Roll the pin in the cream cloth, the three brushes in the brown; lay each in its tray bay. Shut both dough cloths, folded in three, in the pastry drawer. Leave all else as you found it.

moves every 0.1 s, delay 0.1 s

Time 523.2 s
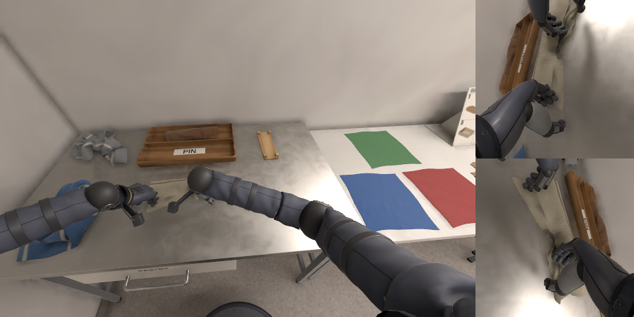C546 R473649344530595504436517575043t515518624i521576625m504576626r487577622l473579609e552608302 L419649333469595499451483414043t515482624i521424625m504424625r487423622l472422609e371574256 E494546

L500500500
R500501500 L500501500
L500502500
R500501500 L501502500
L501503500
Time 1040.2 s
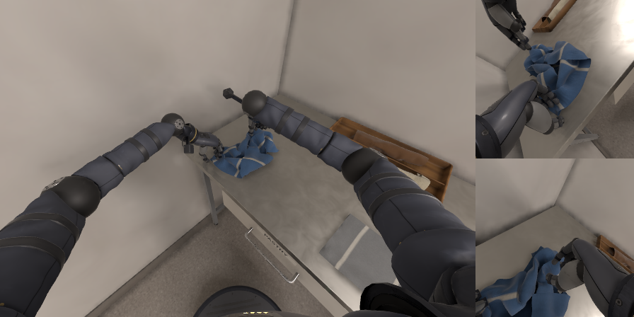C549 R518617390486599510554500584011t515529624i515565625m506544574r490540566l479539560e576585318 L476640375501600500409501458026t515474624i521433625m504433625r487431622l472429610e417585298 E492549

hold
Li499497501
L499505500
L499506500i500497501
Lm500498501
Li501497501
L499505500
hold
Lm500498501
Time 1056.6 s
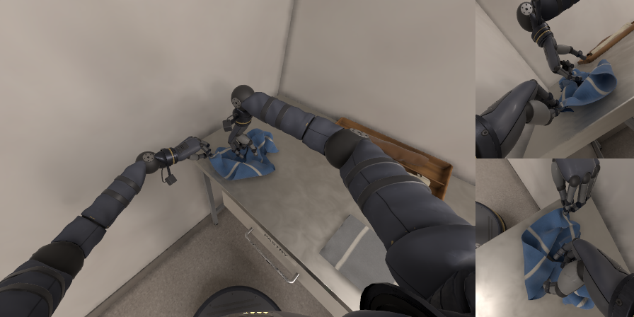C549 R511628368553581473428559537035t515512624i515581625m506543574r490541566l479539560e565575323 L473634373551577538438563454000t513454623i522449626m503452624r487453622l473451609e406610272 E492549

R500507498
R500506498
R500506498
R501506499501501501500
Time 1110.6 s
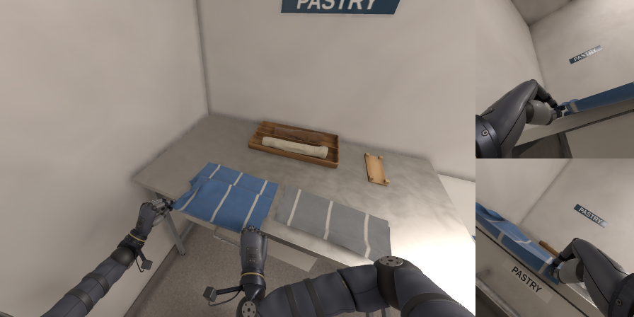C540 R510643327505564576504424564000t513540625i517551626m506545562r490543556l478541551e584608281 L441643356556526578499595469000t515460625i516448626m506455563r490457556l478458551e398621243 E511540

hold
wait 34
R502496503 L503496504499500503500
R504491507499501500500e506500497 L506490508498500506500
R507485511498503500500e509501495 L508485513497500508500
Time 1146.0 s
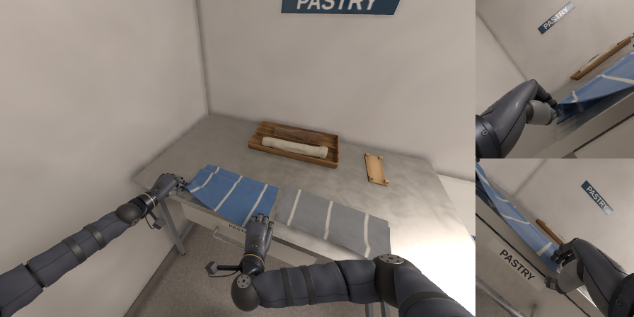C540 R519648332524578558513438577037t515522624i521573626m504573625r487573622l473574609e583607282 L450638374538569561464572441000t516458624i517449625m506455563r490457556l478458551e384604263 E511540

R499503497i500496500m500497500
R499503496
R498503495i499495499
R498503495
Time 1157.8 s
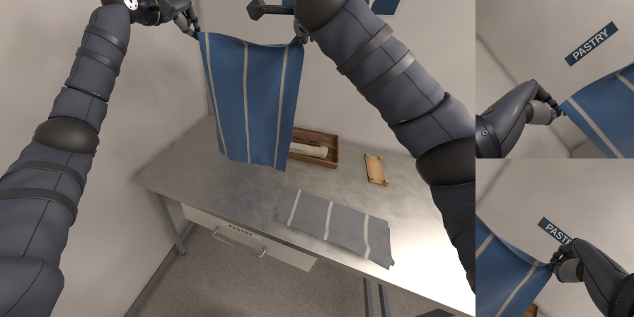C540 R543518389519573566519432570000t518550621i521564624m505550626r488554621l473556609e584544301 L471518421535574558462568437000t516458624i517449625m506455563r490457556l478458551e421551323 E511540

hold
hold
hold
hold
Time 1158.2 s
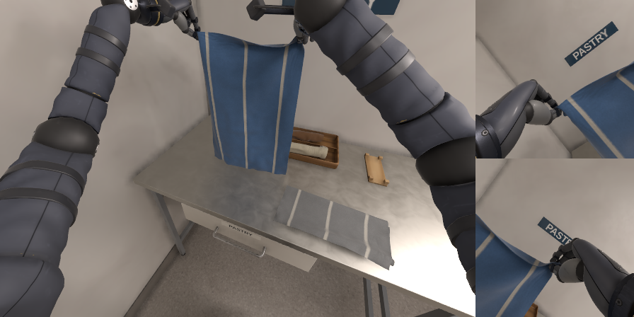C540 R543518389519573566519432570000t518550621i521564624m505550626r488554621l473556609e584545301 L471518421535574558462568437000t516458624i517449625m506455563r490457556l478458551e421551323 E511540

hold
hold
hold
hold
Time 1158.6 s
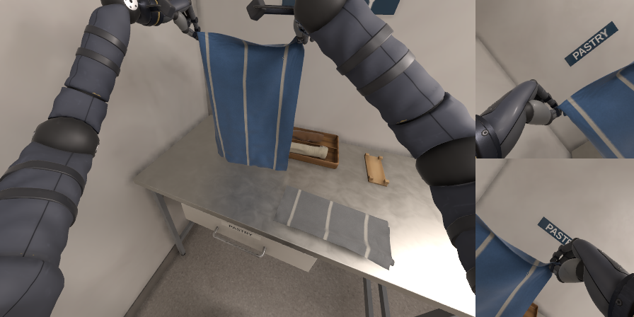C540 R543518389519573566519432570000t518550621i521564624m505550626r488554621l473556609e584545301 L471518421535574558462568437000t516458624i517449625m506455563r490457556l478458551e421551323 E511540

hold
hold
hold
hold
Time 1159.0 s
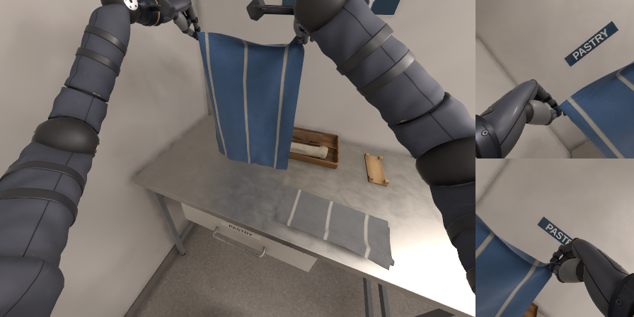C540 R543518389519573566519432570000t518550621i521564624m505550626r488554621l473556609e584545301 L471518421535574558462568437000t516458624i517449625m506455563r490457556l478458551e421551323 E511540

hold
hold
hold
hold
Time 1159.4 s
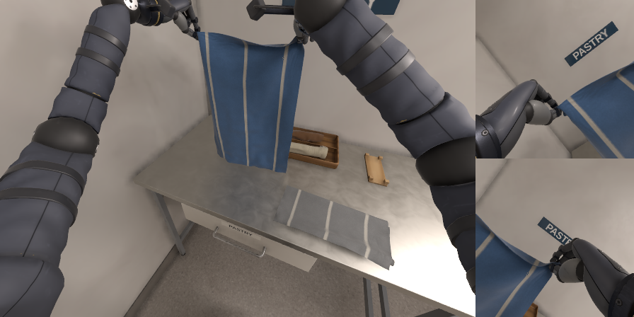C540 R543518389519573566519432570000t518550621i521564624m505550626r488554621l473556609e584545301 L471518421535574558462568437000t516458624i517449625m506455563r490457556l478458551e421551323 E511540

hold
hold
hold
hold
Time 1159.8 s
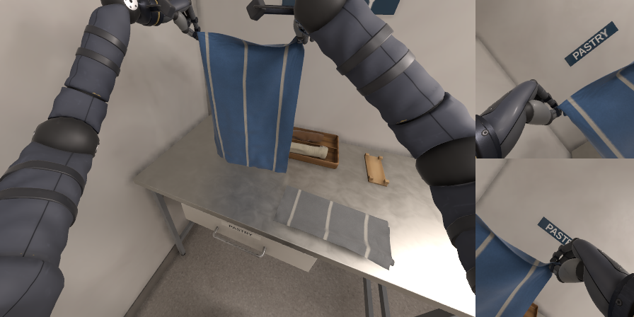C540 R543518389519573566519432570000t518550621i521564624m505550626r488554621l473556609e584545301 L471518421535574558462568437000t516458624i517449625m506455563r490457556l478458551e421551323 E511540

hold
hold
hold
hold
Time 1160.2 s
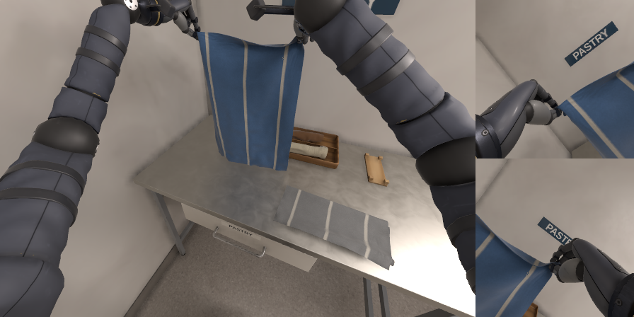C540 R543518389519573566519432570000t518550621i521564624m505550626r488554621l473556609e584545301 L471518421535574558462568437000t516458624i517449625m506455563r490457556l478458551e421551323 E511540

hold
hold
hold
hold
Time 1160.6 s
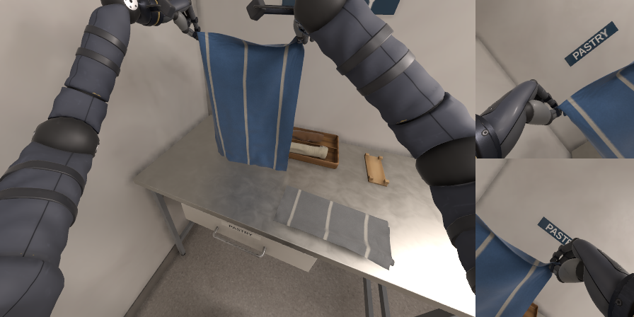C540 R543518389519573566519432570000t518550621i521564624m505550626r488554621l473556609e584545301 L471518421535574558462568437000t516458624i517449625m506455563r490457556l478458551e421551323 E511540

hold
hold
hold
hold
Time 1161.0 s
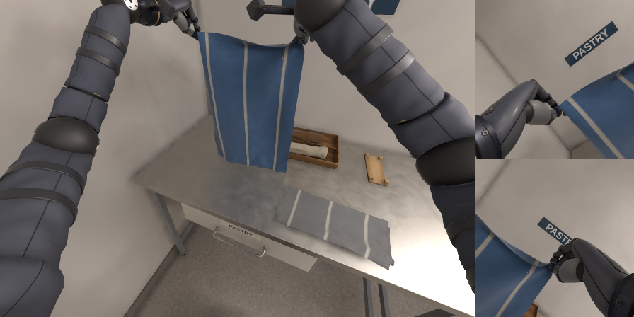C540 R543518389519573566519432570000t518550621i521564624m505550626r488554621l473556609e584545301 L471518421535574558462568437000t516458624i517449625m506455563r490457556l478458551e421551323 E511540

hold
hold
R500504498 L499504498
R499509495 L497509495
R498513491 L494514492
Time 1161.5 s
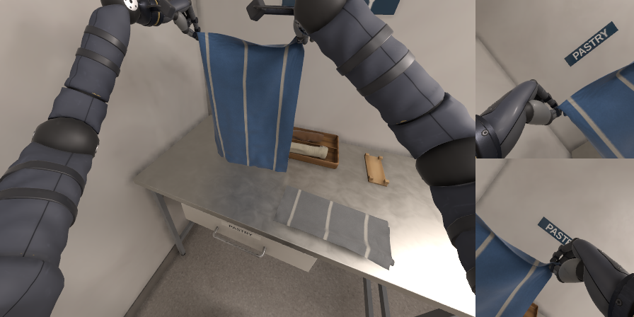C540 R543519389519573566519432570000t518550621i521564624m505550626r488554621l473556609e584545301 L471518421535574558462568437000t516458624i517449625m506455563r490457556l478458551e421551323 E511540

R497515488499501501500 L493517490500501500500
R495515487 L493516488
R495513486499500500500 L493514486
R495512485499500500500 L493512485499500500500
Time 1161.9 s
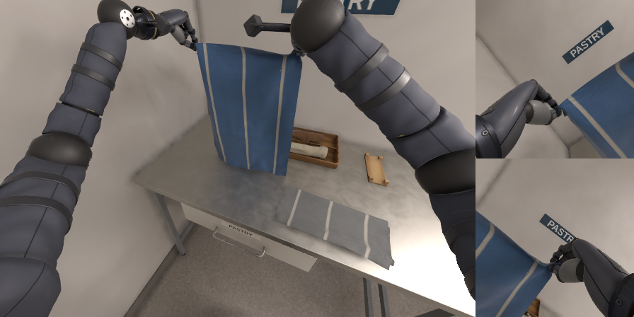C540 R541525384518574565520432571000t518550621i521564624m505550626r488554621l473556609e586550300 L468525417536574558461568438000t516458624i517449625m506455563r490457556l478458551e414558321 E511540

R494509484499500500500 L493509484
R493507482498500500500 L492507482499500501500
R492506481e500500500 L492506480498500501500
R491506480499500501500e501499500 L491506480e481504488
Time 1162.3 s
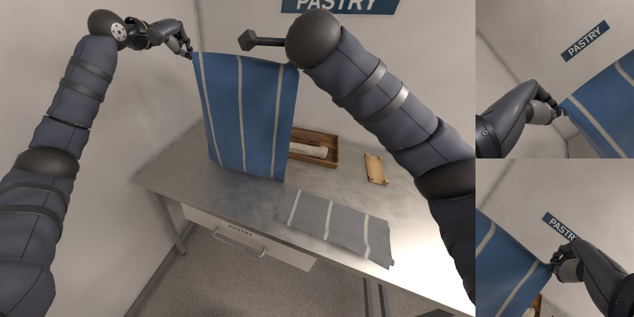C540 R539529377518575564520434572000t518550621i521564624m505550626r488554621l473556609e587553300 L465530410535574557461567437000t516458624i517449625m506455563r490457556l478458551e407563316 E511540

R491506480499500501500 L491506480499501501500
R491507480498500500500 L492507481498501501500
R492508482498500500500 L493508482498500501500
R493510483498499501500 L493510483498500501500
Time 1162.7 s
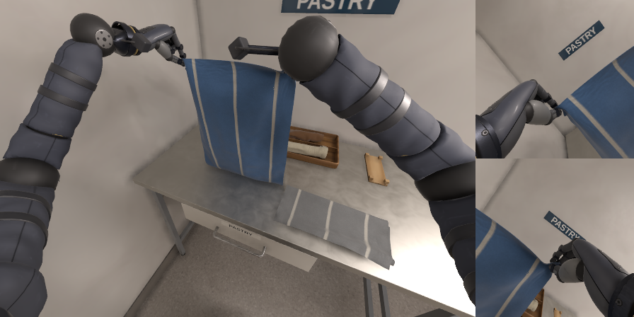C540 R535532369518576563521435573000t518550621i521564624m505550626r488554621l473556609e588553300 L461532401534576555460565436000t516458624i517449625m506455563r490457556l478458551e399565311 E511540

R493511484497498501500 L493511484498500501500
R493512484497498500500 L493512484498500501500
R494513484497499500500 L493513484498500502500
R494514485497499501500 L494514485498500501500
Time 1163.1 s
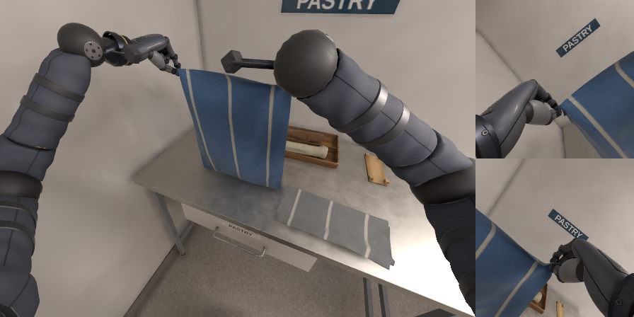C540 R531537361516578560520438576000t518550621i521564624m505550626r488554621l473556609e587556300 L458538394533578553459563434000t516458624i517449625m506455563r490457556l478458551e393567305 E511540

R493514485498498501500e503506499 L494514485497501501500
R493514485498498500500e506498498 L494514485497501501500
R494513485497498500500e506495498 L493513484498500502500
R494513484497498501500e502500499 L493513484498500502500
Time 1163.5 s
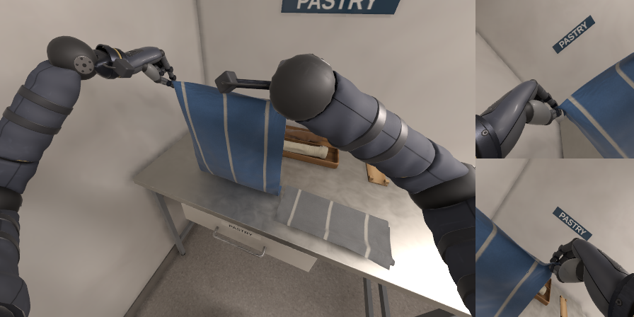C540 R528544354514580558518440578000t518550621i521564624m505550626r488554621l473556609e588558300 L455544387532580550458560432000t516458624i517449626m506455563r490457556l478458551e387569299 E511540

R494513484e499506500 L494513485498500501500
R494513485498499500500e497507501 L494513485498500501500
R493514486497498500500e498506501 L493514485498500501500e486497480
R493514485497498500500e498506500 L494514485497500501500e485494479
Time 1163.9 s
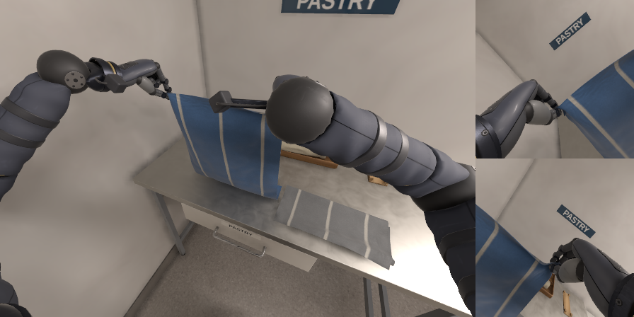C540 R526549348512582556517443580000t518550621i521564624m505550626r488554621l473556609e589559300 L452549380530582549457557430000t516457624i517449626m506455563r490457556l478458551e381569292 E511540

R494513485497498501500e499502500 L494512486498500501500e488492481
R495511488e502498500 L495511488498501501500
R497507492e503492498 L497508491e494496490
R499504496499500500500e502494500 L499504496499500501500e495494492
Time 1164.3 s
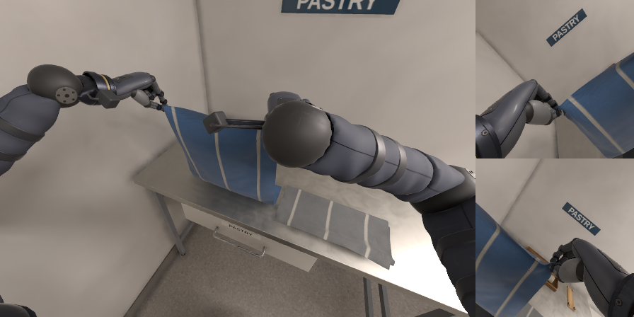C540 R523555342509584553515446583000t518550621i521564624m505550626r488554621l473556609e589559300 L449555374529584546456554429000t516457624i517449626m506455563r490457556l478458551e376567284 E511540

R500501499 Le498495497
hold
L500500500
hold
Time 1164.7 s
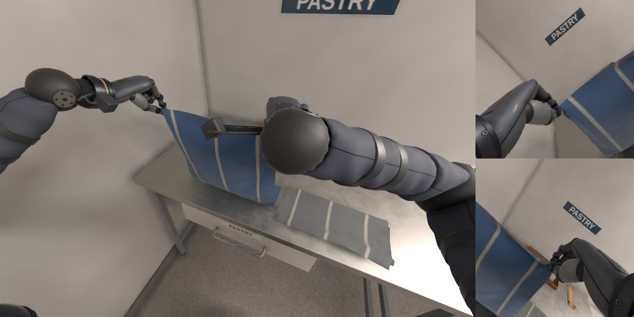C540 R522557340509585552515447583000t518550621i521564624m505550626r488554621l473556609e589558300 L449557373528584545455554428000t516457624i517449626m506455563r490457556l478458551e375566282 E511540

hold
hold
hold
hold
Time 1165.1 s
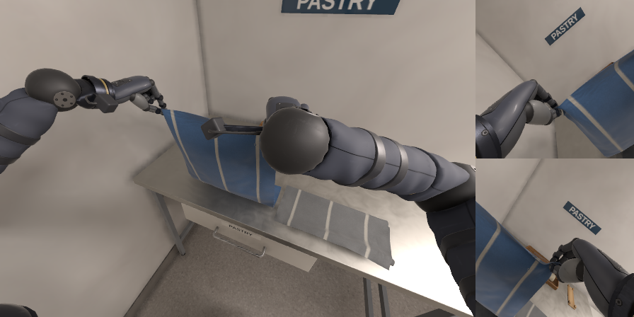C540 R522557340509585552515447583000t518550621i521564624m505550626r488554621l473556609e589558300 L449557373528585545455553428000t516457624i517449626m506455563r490457556l478458551e375566282 E511540

hold
hold
hold
hold
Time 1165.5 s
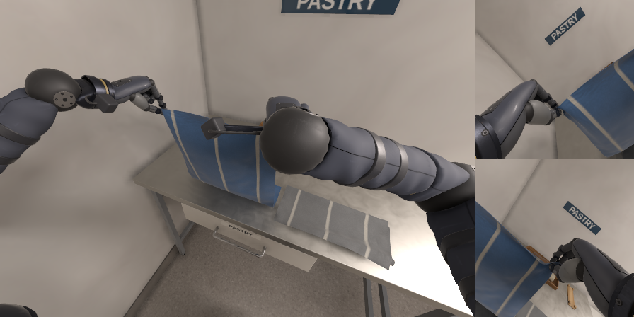C540 R522557340509585552515447583000t518550621i521564624m505550626r488554621l473556609e589558300 L449557373528585545455553428000t516457624i517449626m506455563r490457556l478458551e375566282 E511540

hold
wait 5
R504502502 L504501503
R508504505 L508504506
R512507510 L511507510
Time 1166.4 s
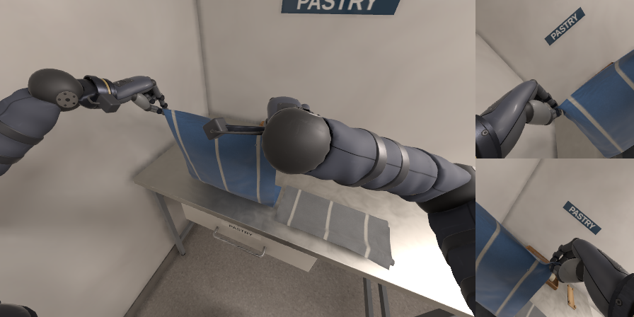C540 R523557341509585552515447583000t518550621i521564624m505550626r488554621l473556609e590559299 L450558374528585545455553428000t516457624i517449626m506455563r490457556l478458551e376566283 E511540

R513510513 L513509513
R511512514500501500500 L511512514
R508513514 L508513515499499501500
R506514515499501500500 L506514515
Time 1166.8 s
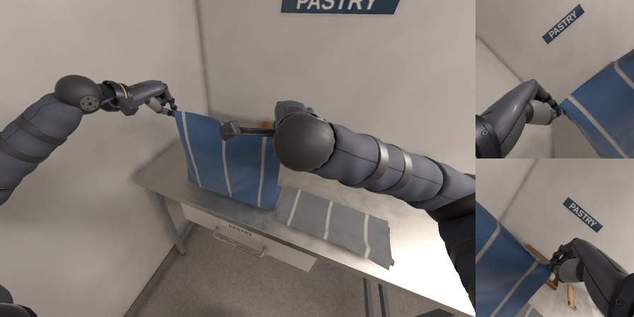C540 R528562347510585552516447583000t518550621i521564624m505550626r488554621l473556609e594562297 L454562379528585545455553428000t516457624i517449626m506455563r490457556l478458551e379571288 E511540

R506515515499502500500 L506515514
R507515514 L506516514499500500500
R507516514499501500500 L507516514
R506517514499501500500 L507516514
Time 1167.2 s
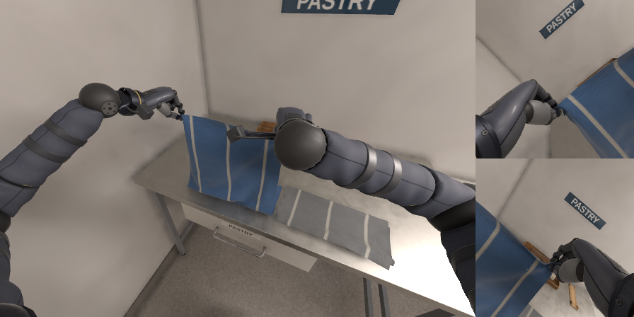C540 R531568353511585551517448584000t518550621i521564624m505550626r488554621l473556609e597566295 L457569386527586544455551427000t516457624i517449626m506455563r490457556l478458551e384575293 E511540

R506517514499501501500 L506517514500500501500
R506517514499501501500e503506497 L506517514
R507516514500501500500e504504497 L506516514499500501500
R507516514500501500500 L507516514
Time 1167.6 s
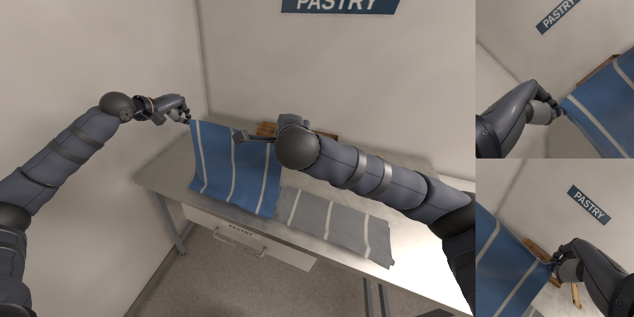C540 R534576360511586549519450584000t518550621i521564624m505550626r488554621l473556609e598570294 L460576392527586543455551427000t516457624i517449626m506455563r490457556l478458551e388578297 E511540

R506516514500501500500 L506516514
R506517513500501500500 L506517513
R506517513500501500500 L506517513
R506517513500501500500 L506517513
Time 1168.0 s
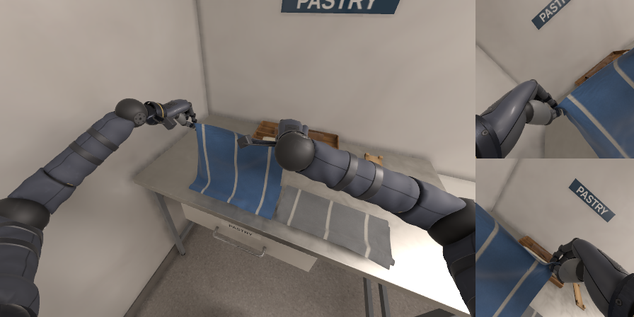C540 R536583366512587549521450584000t518550621i521564624m505550626r488554621l473556609e599573293 L463584398526587542454550426000t516457624i517449626m506455563r490457556l478458551e393582300 E511540

R506516513 L506517514
R506516513500501500500 L506516514
R506516514 L506515514
R506516514500501500500e500503499 L506515514
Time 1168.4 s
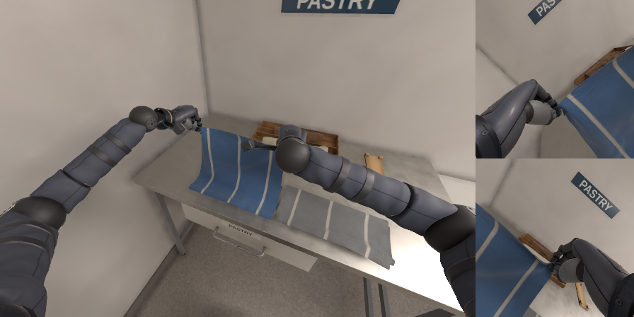C540 R539591372513587548522450584000t518550621i521564624m505550626r488554621l473556609e599577292 L465591405526587542454550426000t516457624i517449626m506455563r490457556l478458551e397585303 E511540

R506515514 L506515514
R507513515501501500500 L507514515
R507513516 L508513516
R508513517 L508512517
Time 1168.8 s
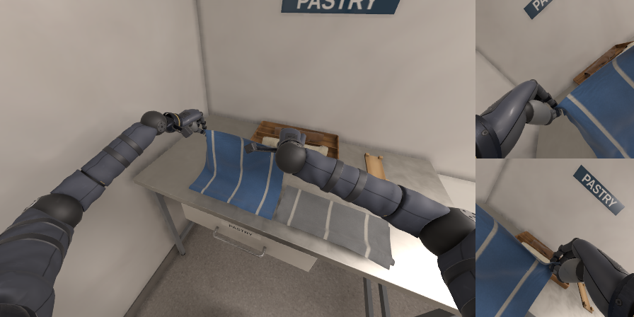C540 R542597379514586548523450583000t518550621i521564624m505550626r488554621l473556609e598578291 L468598411526587542454550426000t516457624i517449626m506455563r490457556l478458551e403587307 E511540

R508511517 L507511516
R506508514 L506508514
R504505509 L504505510
R502503504 L502503504
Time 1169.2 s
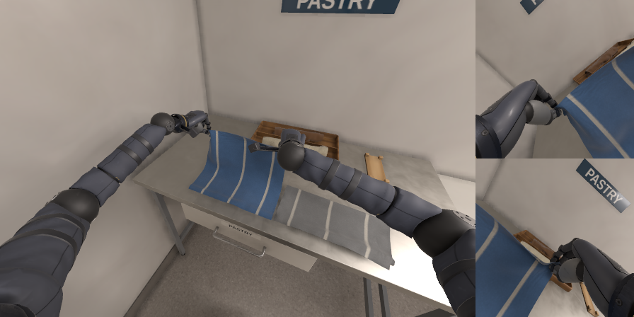C540 R545602385514586548523450583000t518550621i521564624m505550626r488554621l473556609e597580291 L471602418526587542454550426000t516457624i517449626m506455563r490457556l478458551e410588311 E511540

hold
hold
hold
hold
R501500500
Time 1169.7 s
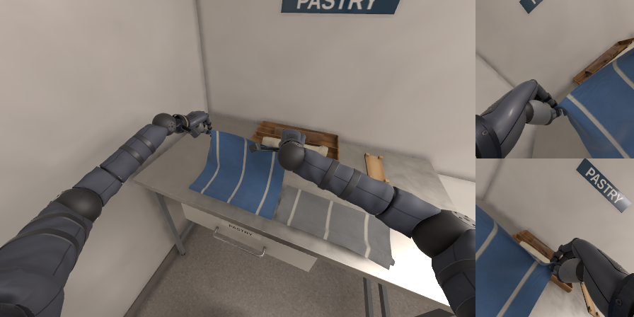C540 R545602386513586549523450583000t518550621i521564624m505550626r488554621l473556609e597581291 L472603419526587543454550426000t516457624i517449626m506455563r490457556l478458551e411588311 E511540

L500499500
hold
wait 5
R499502497 L499503497
R498506493 L498506494
